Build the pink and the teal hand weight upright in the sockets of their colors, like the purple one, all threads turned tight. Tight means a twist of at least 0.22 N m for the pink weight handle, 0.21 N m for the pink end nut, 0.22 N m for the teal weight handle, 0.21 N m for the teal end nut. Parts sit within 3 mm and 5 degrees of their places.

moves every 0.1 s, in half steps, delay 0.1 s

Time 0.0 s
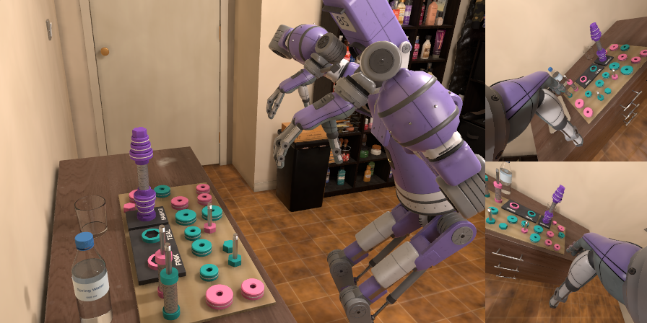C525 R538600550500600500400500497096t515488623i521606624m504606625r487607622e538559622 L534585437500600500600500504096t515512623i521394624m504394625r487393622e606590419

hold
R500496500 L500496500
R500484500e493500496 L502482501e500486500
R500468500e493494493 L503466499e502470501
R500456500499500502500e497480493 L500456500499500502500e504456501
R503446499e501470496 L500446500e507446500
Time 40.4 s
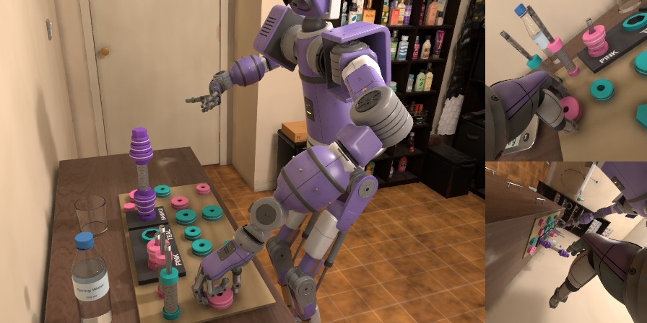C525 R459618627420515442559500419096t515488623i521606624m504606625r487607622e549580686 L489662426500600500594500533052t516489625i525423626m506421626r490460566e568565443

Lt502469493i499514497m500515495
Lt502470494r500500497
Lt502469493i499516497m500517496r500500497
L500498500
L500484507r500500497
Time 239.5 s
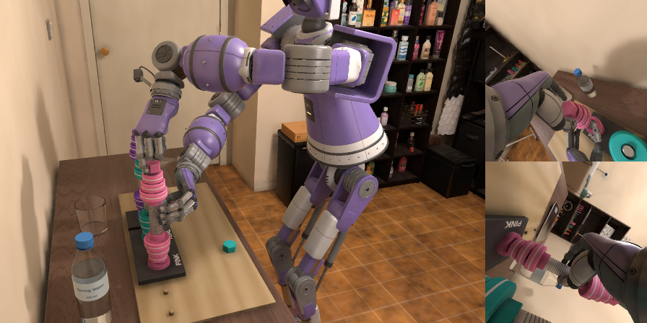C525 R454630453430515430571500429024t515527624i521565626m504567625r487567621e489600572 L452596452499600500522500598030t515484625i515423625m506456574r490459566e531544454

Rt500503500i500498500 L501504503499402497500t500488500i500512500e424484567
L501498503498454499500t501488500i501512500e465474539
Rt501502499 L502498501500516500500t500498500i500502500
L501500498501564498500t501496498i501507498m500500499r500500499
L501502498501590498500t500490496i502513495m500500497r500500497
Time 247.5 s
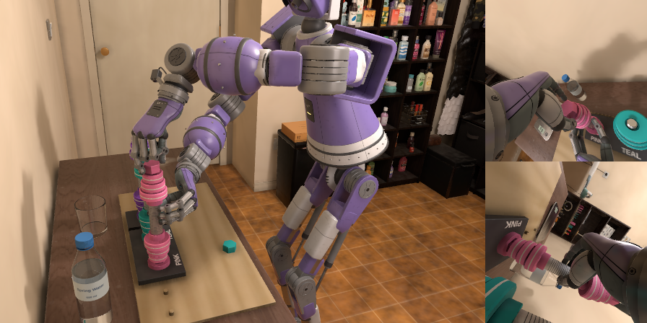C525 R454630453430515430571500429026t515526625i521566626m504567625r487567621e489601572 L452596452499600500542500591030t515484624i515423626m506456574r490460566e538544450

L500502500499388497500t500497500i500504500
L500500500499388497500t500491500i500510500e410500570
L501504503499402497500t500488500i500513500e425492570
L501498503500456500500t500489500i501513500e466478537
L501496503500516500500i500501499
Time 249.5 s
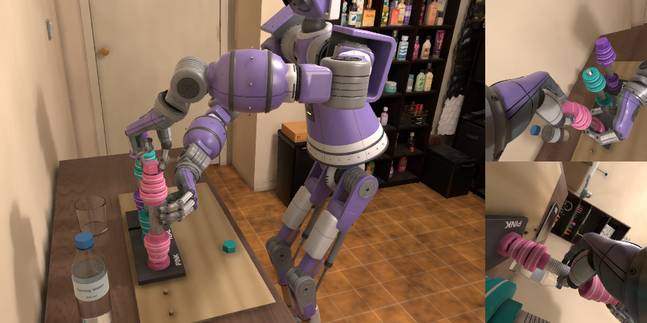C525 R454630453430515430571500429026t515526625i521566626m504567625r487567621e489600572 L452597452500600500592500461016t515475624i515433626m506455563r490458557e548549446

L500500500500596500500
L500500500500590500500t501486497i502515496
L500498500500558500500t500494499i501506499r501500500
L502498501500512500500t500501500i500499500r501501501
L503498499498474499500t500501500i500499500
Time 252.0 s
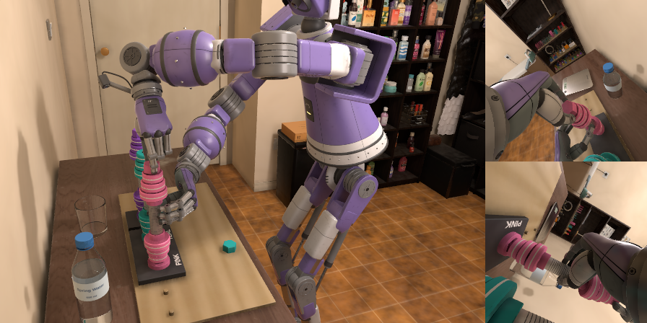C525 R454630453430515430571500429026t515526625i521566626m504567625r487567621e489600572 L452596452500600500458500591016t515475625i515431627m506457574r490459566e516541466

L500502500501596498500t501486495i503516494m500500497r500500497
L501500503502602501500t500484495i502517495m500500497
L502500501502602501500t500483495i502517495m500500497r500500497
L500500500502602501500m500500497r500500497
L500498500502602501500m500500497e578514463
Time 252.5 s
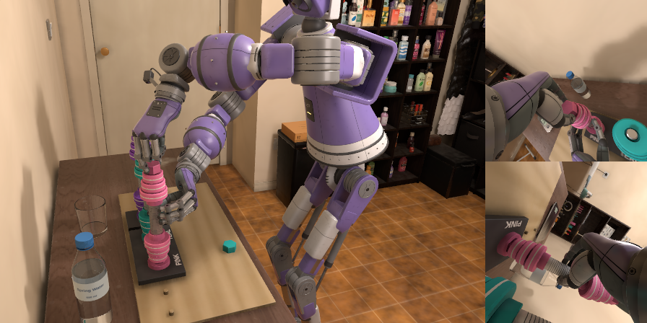C525 R454630453430515430571500429026t515526625i521566626m504567625r487567621e489600572 L452597452501600500548500587015t516474624i515432625m506457570r490459562e535541453

L500498500502604501500m500500497r500500497
L500500500502600501500
L500498500502590501500t501484496m500500497r500499497
L500498500502588501500
L498498499502586501500m500500497e496512499
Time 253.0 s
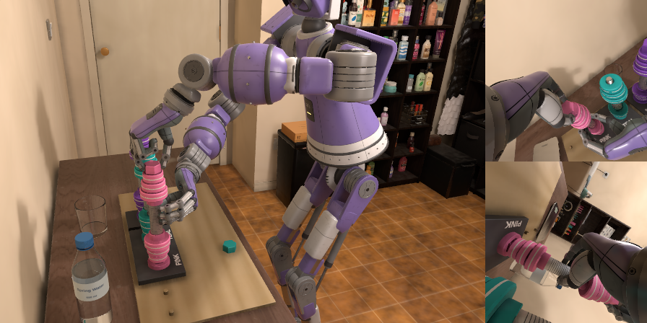C525 R454630453430515430571500429026t515526625i521566626m504567625r487567621e489600572 L452597452501600500599499515015t515474624i515432625m507457566r490459558e550546446

L498498499500584500500m500499498r499499499
L500498500499592502500e460536509
L500498500500598500500
L500500500500600500500
L499500502500598500500
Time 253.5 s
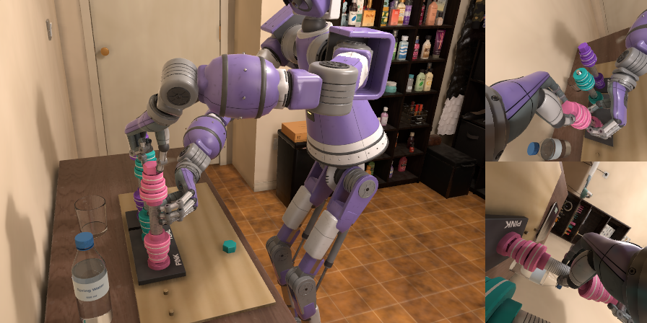C525 R454630453430515430571500429026t515526625i521566626m504567625r487567621e489600572 L452597452501600500582499443016t515475624i515432625m507456563r489457556e542552448

L499498502500574500500
L501498503500536500500
hold
hold
hold
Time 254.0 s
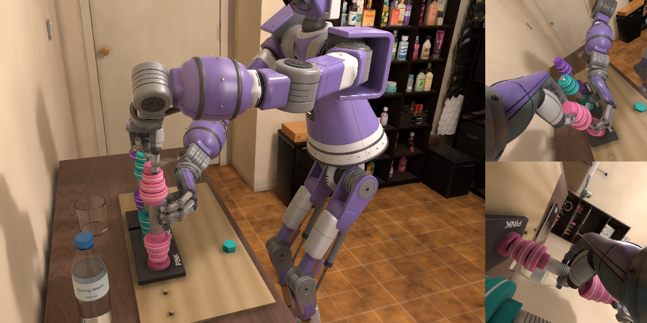C525 R454630453430515430571500429026t515526625i521566626m504567625r487567621e489600572 L453597452500600501543501410016t516475624i515433625m507456563r489457556e526554456

L498498499498494499500t500492498i501509498
L500498500498482499500t500501500i500501500
L501498498500460500500i500499500e553496468
L501498498500438500500t501501500i500498500
L503500499500418500500t501501500i500497500
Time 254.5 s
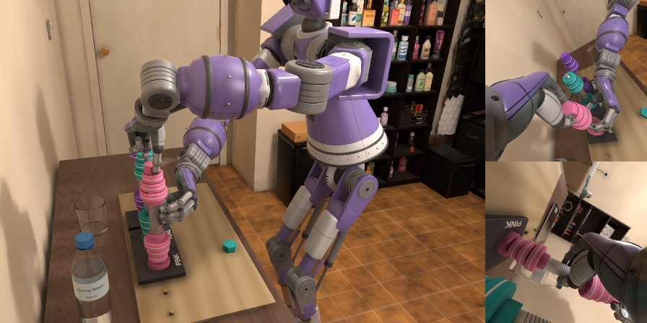C525 R454630453430515430571500429026t515526625i521566626m504567625r487567621e489600572 L452597452501600500561500421019t515477624i515431626m507456563r489457556e531553453

L502500501499404502500t500502500i500497500
L502500501499404502500t500508500i500492500m500501504r500501503e570478477
L500500500502408501500t500508500i500492500m500501507r501502506
L499500502502410501500t500505500i500495500m500501507r501502507
L499502502502410501500t500501500i500499500m500500506r500501505
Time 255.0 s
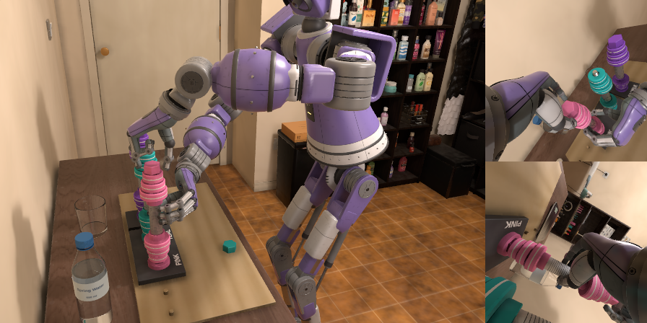C525 R454630453430515430571500429026t515526625i521566626m504567625r487567621e489600572 L453597452501600499599499486029t515483625i515423626m507457567r490459559e550549445

L500500500500410500500t500499500i500501500r500500504
L500500500500404500500m500499503
L497500501500392500500
L498500499500388500500
L498500499498388499500
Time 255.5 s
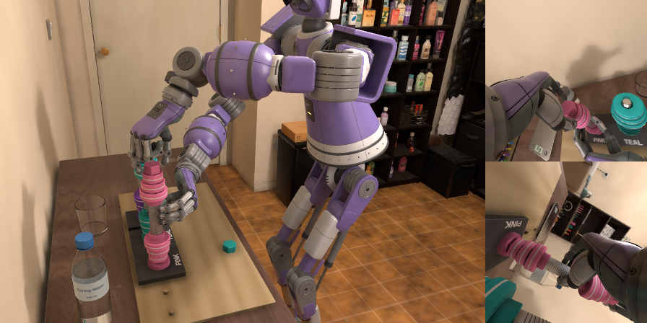C525 R454630453430515430571500429026t515526625i521566626m504567625r487567621e489600572 L452597452500600501566500575030t515484624i515422626m507456574r490460566e544546448

L500500500498386499500e405486552
L500500500499388497500t500498500i500502500
L500500500499388497500t500493500i500508500e410496567
L501504503499392497500t500488500i500513500e414488575
L501500503498436499500t500488500i500513500
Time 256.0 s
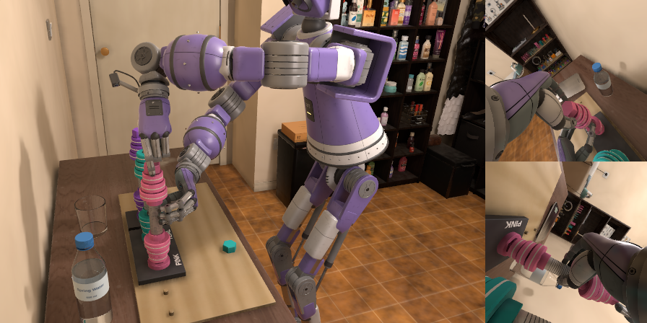C525 R454630453430515430571500429026t515526625i521566626m504567625r487567621e489600572 L452597452500600500468500595024t515480625i515427626m507456574r490460566e521544461

L501496503500498500500t500489500i500504500e499488504
L503498499501552498500t500497499i501507498e536482471
L501500498501586498500t500492497i502513496m500500497r500500497
L500500500502602501500t500487495i503519494
L502500501502604501500i502516495m500500497r500500497
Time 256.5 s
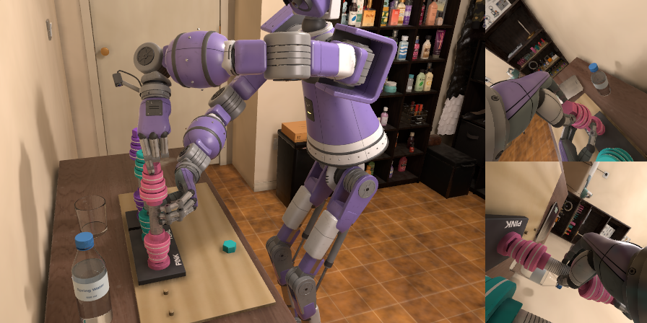C525 R454630453430515430571500429026t515526625i521566626m504567625r487567621e489600572 L452597452501600500496500600016t516475625i515433626m507456573r490459564e522541461

L502498501502602501500t500483496i502517495m500500497r500500497
L499498502502604501500m500500497
L499498502502606501500m500500497r500500497e577514464
L502498501502602501500
L502498501502598501500i503518495m500500497r500499497
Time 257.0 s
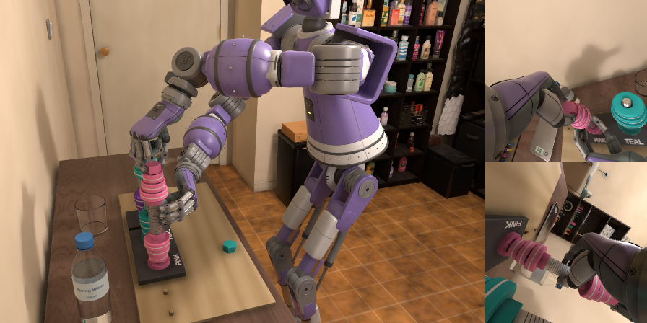C525 R454630453430515430571500429026t515526625i521566626m504567625r487567621e489600572 L452597452501600500574499567016t515475624i515433625m507456568r490459560e544543448

L500498500502590501500
L498498499502586501500m500500497r500499498
L499498497502586501500
L499498497502588501500m500499497r500499499
L500498500500592500500
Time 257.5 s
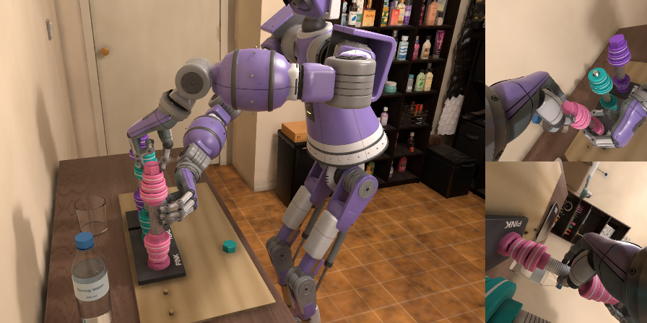C525 R454630453430515430571500429026t515526625i521566626m504567625r487567621e489600572 L452597452501600500598499480016t515475624i515433626m507456564r490458557e550549446

L500498500500596500500
L500498500500598500500
L498498499500592500500
L499498502500568500500
L501498503500530500500
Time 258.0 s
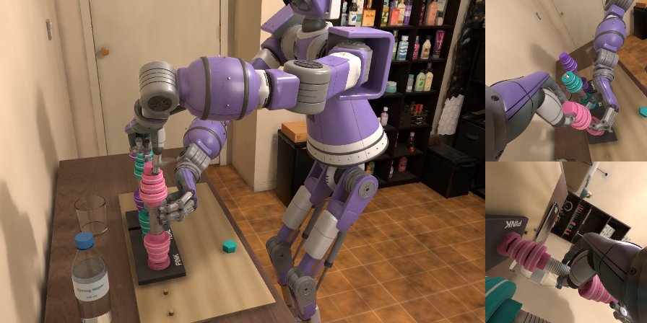C525 R454630453430515430571500429026t515526625i521566626m504567625r487567621e489600572 L452597452500600501549501413016t515475625i515433626m507455562r490457556e531553453

hold
hold
Lt500485496i502516496r500499499
L500498500500498500500t500493498i501508498
L500498500500494500500t500501500i501500500r500501500
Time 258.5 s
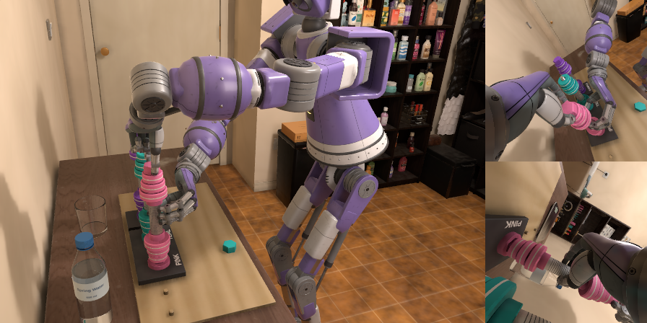C525 R454630453430515430571500429026t515526625i521566626m504567625r487567621e489600572 L452597452500600500543500410016t515475625i515433626m507455562r490457556e526553456

L501498498500484500500i500499500r500501501
L501498498500472500500t500501500i500498500
L501500498498442499500t500502500i500498500e570494460
L500500500498412499500t500503500i500497500
L502502501500404500500t500508500i500492500m500501505r500501504
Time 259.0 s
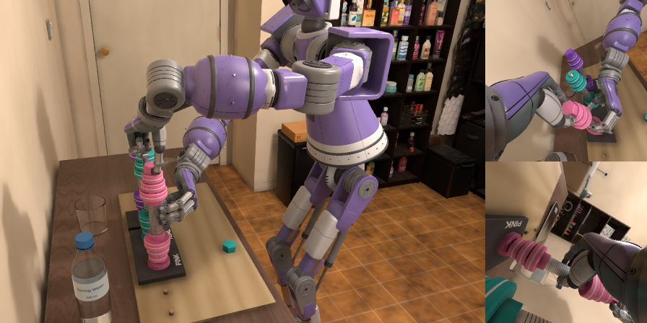C525 R454630453430515430571500429026t515526625i521566626m504567625r487567621e489600572 L452597452501600500564499424020t515477625i515430626m507455562r490458557e535553451

L502498501501402503500t500506500m500501506r500501505
L499500502501408503500m499500506r500501505e549476487
L499500502502412501500t500501500m499500506r500501505
L499500502502412501500m500501505r500501504
L500502500500408500500m500501504e488496504
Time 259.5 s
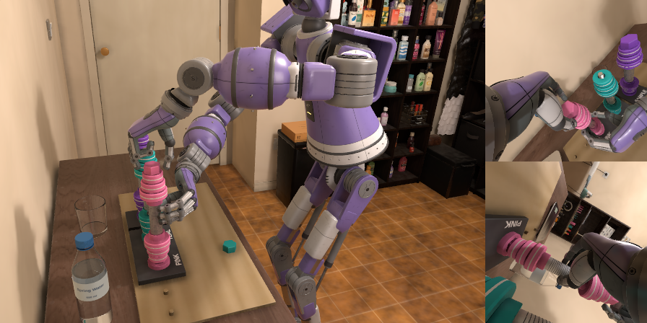C525 R454630453430515430571500429026t515526625i521566626m504567625r487567621e489600572 L452597452501600500600499509030t515484625i515422626m506456571r490459564e551548445

L500500500500404500500r500500502
L498500499500396500500m500500501r500500501
L498500499498394499500
L498500499498394499500e421488536
L500500500498392499500e413480548
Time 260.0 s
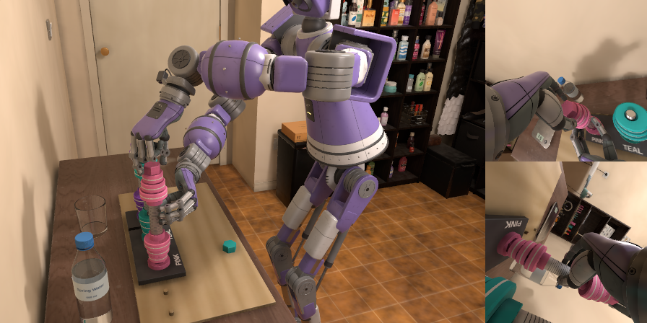C525 R454630453430515430571500429026t515526625i521566626m504567625r487567621e489600572 L452597452500600500561500579030t515484625i515422626m506457574r490460566e541547449

L500500500499394497500
L500498500499394497500e417498560
L502504501499392497500e416496569
L501500503499402497500e425486573
L499498502500444500500
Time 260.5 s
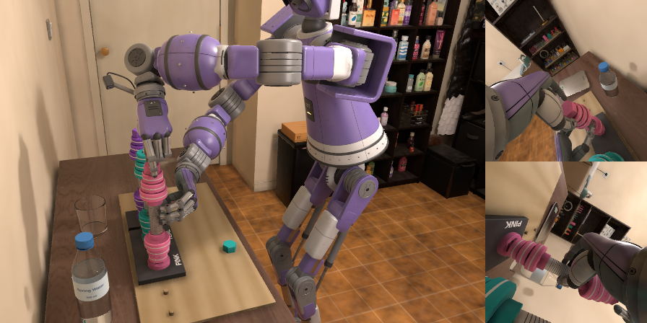C525 R454630453430515430571500429026t515526625i521566626m504567625r487567621e489600572 L452597452500600500458500591030t515484625i515422626m506457574r490460566e518544463

L500498500500480500500
hold
Lt500496500i500505500
L499500502t500495500i500507500
Lt500495500i500507500
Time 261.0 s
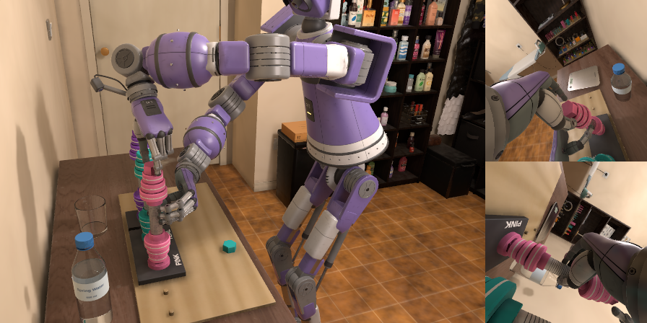C525 R454630453430515430571500429026t515526625i521566626m504567625r487567621e489600572 L452597452500600500444500583027t515482625i515425626m506457574r490460566e513543469

Lt500495500i500507500
Lt500495500i500507500
Lt500495500
Lt500495500i500502499
Lt500496499i501508498
Lt501489497i502516496m500500498r500500498
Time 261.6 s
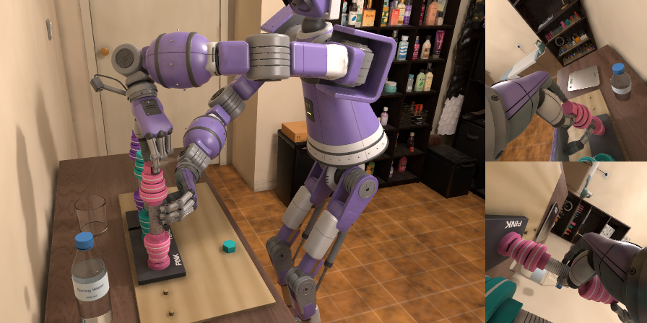C525 R454630453430515430571500429026t515526625i521566626m504567625r487567621e489600572 L452597452500600500444500583017t515475625i515431626m506457574r490460566e513543469

Lt501482495i503523493m500500497r500500497
Lt502480494i504523492m500500497r500500497
Lm500500497r500500497
Lm500500497r500500497
Lt501480494m500500497r500500497
Li502522493m500500497r500500497
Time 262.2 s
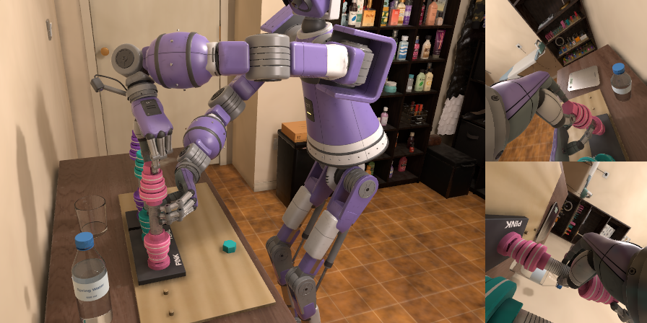C525 R454630453430515430571500429026t515526625i521566626m504567625r487567621e489600572 L452597452500600500444500583015t516475624i517434626m506456569r490460561e513543469

L500500500500504500500t502475492i503527490m500500497r500499497
L500500500500516500500t504462484i506538481m500500497
L500500500500534500500t505460483i508541479m500500497r500499498
L500500500502560501500t505460482m500499498r500499499e545482461
L500500500502580501500i508541478r500499499
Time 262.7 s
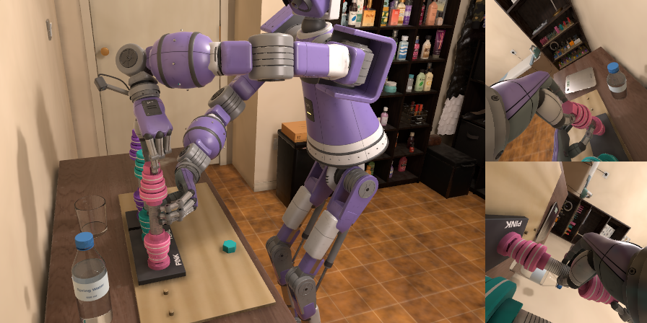C525 R454630453430515430571500429026t515526625i521566626m504567625r487567621e489600572 L452597452501600500451500587014t515474624i515434626m507456565r490459558e515542467

L500500500500588500500
L500500500500590500500e571492451
L500500500502590501500
L500500500502590501500
L500500500502590501500e569510464
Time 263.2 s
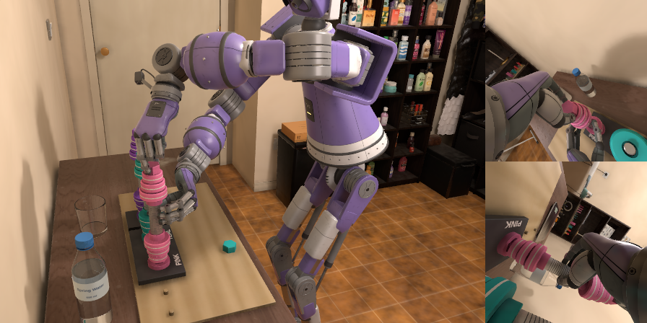C525 R454630453430515430571500429026t515526625i521566626m504567625r487567621e489601572 L452597452500600500533500594014t516474624i515434626m507455563r490458556e533540454

L500500500502588501500
L500500500502590501500
L499500502500586500500
L500500500500572500500
Rt499502499 L500500500502556501500t501461482m500499499r500499499e513508494
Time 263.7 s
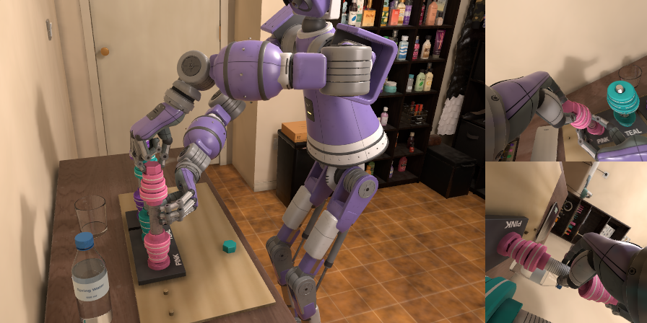C525 R454630453430515430571500429026t515526625i521566626m504567625r487567621e489600572 L452597452500600500592500539014t518474624i515434626m507455563r490458556e549544446

Rm500501500 L499500502502542501500
L499498502500532500500
L499498502500524500500
Rt501506499i500497499m500499500 L499500502500518500500t497461482i509542478
Rt501509498i500496499m500498499 L501500503500516500500
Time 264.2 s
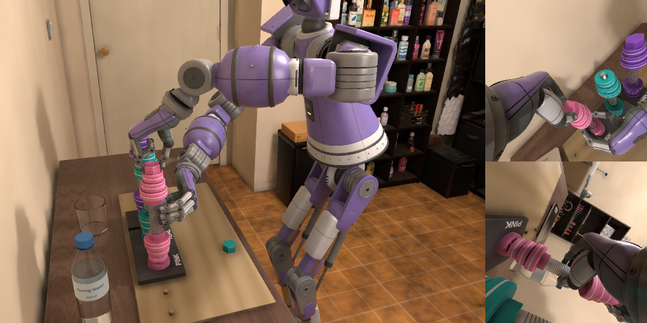C525 R454630453430515430571500429027t515525624i521566626m504568625r487567621e489601572 L452597452500600500600500504014t521473624i515434626m507454563r490457555e551546446

Rt501510498i500496499r500499500 L501498503500512500500
Rt500509498i500496499 L502500501500510500500t495461483
Rm500499500 L502500501500510500500
L500500500500510500500
L499500502500508500500
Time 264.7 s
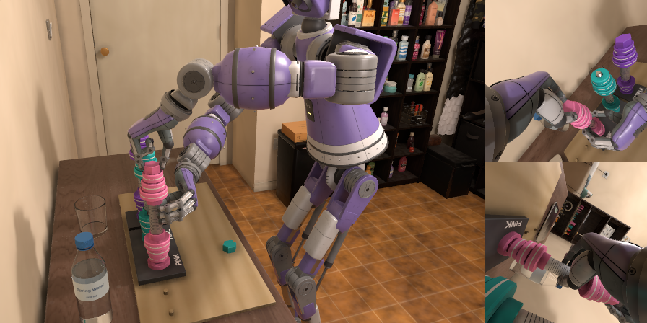C525 R454630453430515430571500429024t515526624i521565625m504566625r487566622e489601572 L452597452500600500600500493014t521473624i515434626m507454563r490457555e551547445

L501500503501508498500t494462482
Rt500507499 L501500503501508498500
L501500503500508500500t493462482i508543477
Ri500497499 L501498503500508500500
Rt500506499 L502500501500508500500
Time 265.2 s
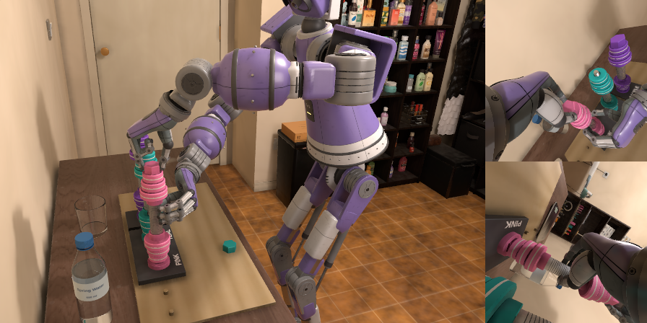C525 R454630453430515430571500429025t515526624i521565625m504566625r487566622e489601572 L452597452500600500599500487014t520473624i515434626m507454563r490457555e550547446

Rt500505499i500498500m500501500 L500500500500508500500
Rt500504499 L499500502500508500500
Ri500498500 L501500503500508500500t492462482
Rt500503499 L501500503500508500500
L502500501501508498500
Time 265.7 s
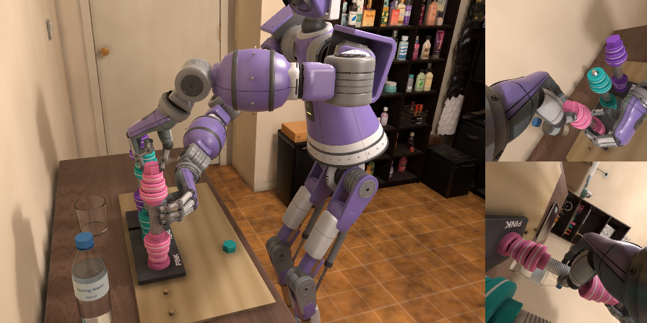C525 R454630453430515430571500429025t515526624i521565626m504567625r487566622e489601572 L452597452500600500598500482014t520473624i515433626m507454563r490457555e550548446

hold
Rt500507499i500497499m500499500 L499500502500508500500
Rt501508499i500496499 L499498502500508500500
Rt501508499 L501498503500508500500t491462482i508544476
Rm500499500
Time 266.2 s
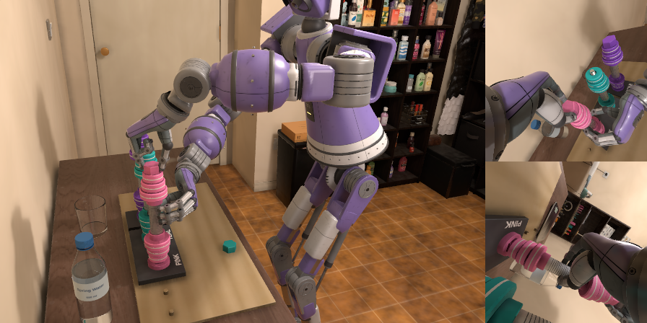C525 R454630453430515430571500429025t515526624i521565626m504567625r487566622e489601572 L452597452500600500597500478014t519473624i515433626m507454563r490457555e549548446

Rt500506499i500497499
Rt500504499 L500500500
Rt500503499i500498499m500501500
L500498500500500500500
Rt500503500 L500498500500490500500e500490500
Rt500506499i500497500m500499500 L500498500500484500500t494472489i506533486
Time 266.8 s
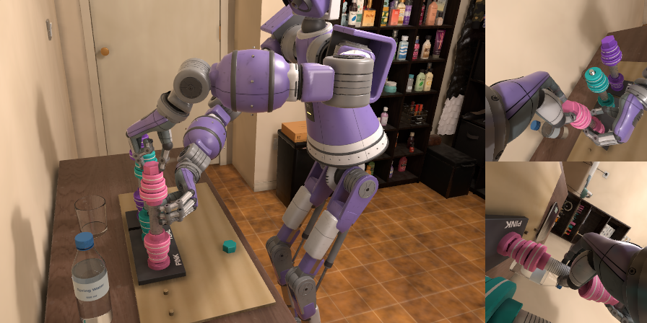C525 R454630453430515430571500429026t515526624i521565625m504567625r487566622e489601572 L452597452500600500597500477014t518473624i515433626m507454563r490457555e549548446

Rt501511498i500495499m500498499r500499500 L501498503500490500500t498492498i502510498
Rt501510498 Lt502500500i500499500
Rt500507499i500496499m500499500 L500500500t502501500i500498500
Rt500505499i499497499 L500500500t501501500i500498500
Rt500504499 Lt500501500i500498500
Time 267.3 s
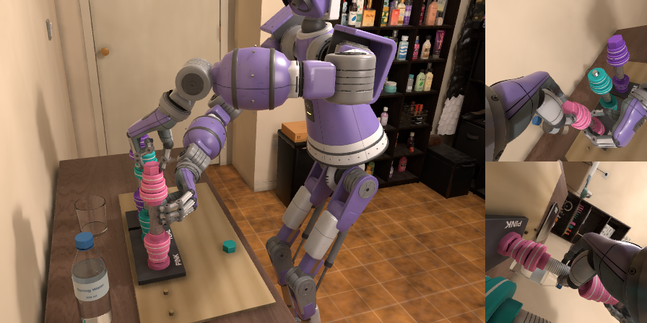C525 R454630453430515430571500429024t515527624i521565626m504566625r487566622e489601572 L452597452500600500599500485018t518476624i514431626m507454563r490457555e550547446

Rt500503499i500498499m500501500 Lt499505500i500495500m500501502r500501502
Ri500498500 Lt498509500i500492500m500502506r500502506
Rt500503500 Lt498507500m500502507r500503507
Rt500505500m500499500 Lm500501507r500502506
Rt501506499i500497499 Lt499501500i501500499m500500506r500501505
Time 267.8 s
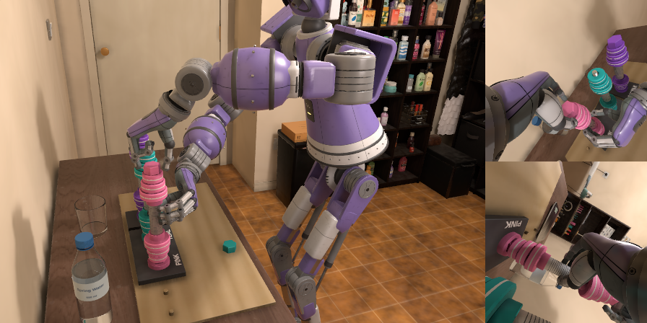C525 R454630453430515430571500429026t515526624i521566626m504567625r487566622e489601572 L452597452500600500599500485029t517483624i514423626m507457568r490459561e550547446

Rt500504499 Lt499500500
Ri500498499
Rt500503499
Rt500502500
Ri500498500
Rm500501500
hold
hold
L500502500
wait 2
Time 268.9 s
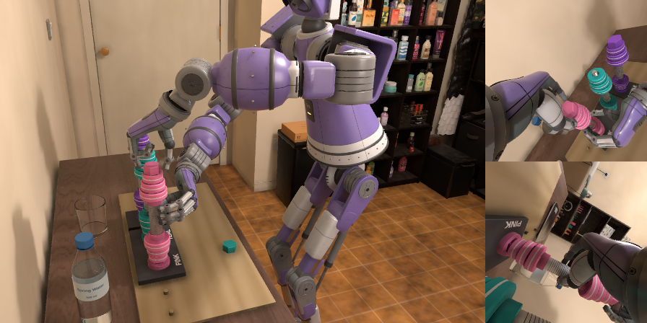C525 R454630453430515430571500429026t515526625i521566626m504568625r487566622e489601572 L452597452500600500599500485030t515484624i515423625m507457574r490460566e550547446

hold
Rt500501500i500499500
Rt500499500i500501500r500501500
Rm500501500
Rt500498500i500502500m500502500r500502500
Rt500497500i500503500m500503500r500503500
Rt500496500i500504500m500504500r500504500
Rt500492500i500509500m500509500r500509500
Rt500489499i500513499m500513500r500513500
Rt500486499i500516499m500516500r500514500
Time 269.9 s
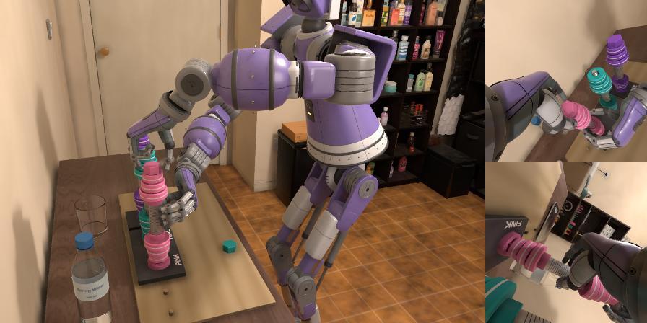C525 R454630453430515430571500429037t515520625i521572626m504573625r487572622e489601572 L452597452500600500599500485030t515484624i515423625m507457574r490460566e550547446

Ri500511500m500510500r500511500
Rt500494500m500504500
hold
hold
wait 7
R509498508 L500488500
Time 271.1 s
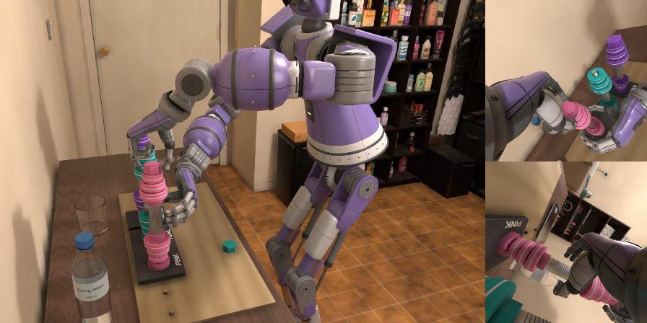C525 R454630453430515430571500429067t515506624i521588626m504587625r487588622e489601572 L452597452500600500599500485030t515484624i515423625m507457574r490460566e550547446

R522496522 L502468501
R538492540 L506464516
R554488555 L515474539
R560486569 L530500556
R557486577 L544526568
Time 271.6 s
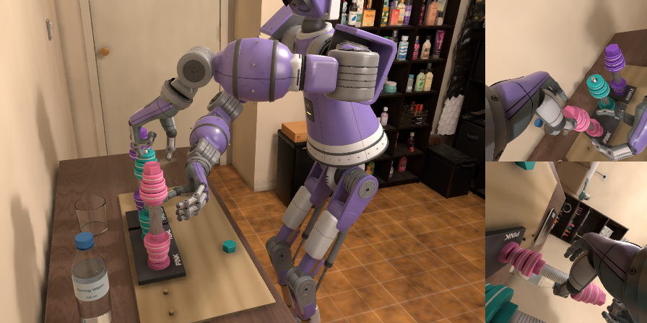C525 R462628461430515430571500429067t515506624i521588626m504587625r487588622e488607584 L454591456500600500599500485030t515484624i515423625m507457574r490460566e552545446

R540488584 L552550563e540512491
R517492593 L557566552501502498500e542514492
R495494598 L559574542
R483496597 L558580532
R476500597 L558584522500502500500
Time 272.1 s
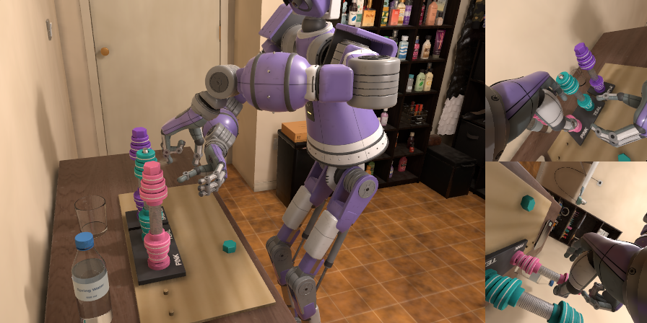C525 R470625485430515430571500429067t515506624i521588626m504587625r487588622e487613609 L468605471500600500599500484030t515484624i515423625m507457574r490460566e562549443

R473498598 L558584514
R474498596 L557586509
R478500587 L552586501501502498500
R482500570 L551588496
R484500552 L550592493
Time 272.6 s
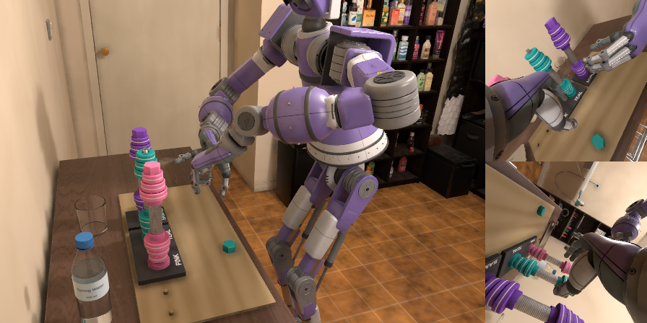C525 R464625511430515430571500429067t515506624i521588626m504587625r487588622e486608635 L483628475500600500599500483030t515484624i515423625m507457574r490460566e572557443

R491500528 L543590490
R496500509 L537590488500502500500
L526576491
R500500500 L515558496e486512500
L506534499e484504499
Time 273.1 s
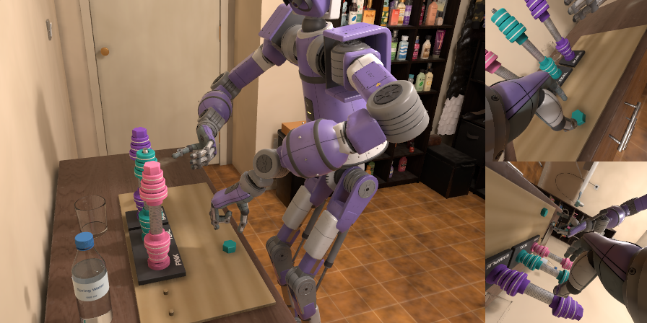C525 R462625518430515430571500429067t515506624i521588626m504587625r487588622e487605641 L494652472500600500598500481030t515484624i515423625m507457574r490460566e575563443

L501512498e496502499
hold
hold
hold
hold
